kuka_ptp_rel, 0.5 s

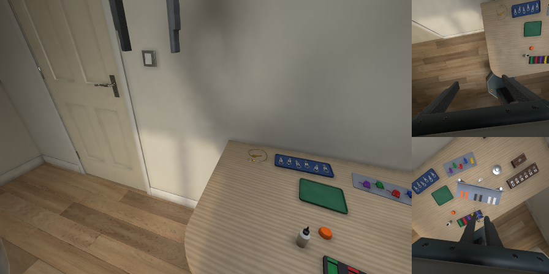R joints 150 48 -131 75 -57 108 -122, 553 -473 442, 0 0 -100, -64 -76 0, 24. L joints -24 146 49 72 138 -110 28, 524 330 539, 0 0 -100, 0 -100 0, 128. Torso joints 563. Base. Camera 138 33 563, 80 32 -50, 37 -93 0

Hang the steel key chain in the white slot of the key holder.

R: PTP_REL {A1 -0.75, A2 2.77, A3 -1.05, A4 0.03, A5 -2.21, A6 -0.96, A7 -0.77}
R: GRIP(13.9)
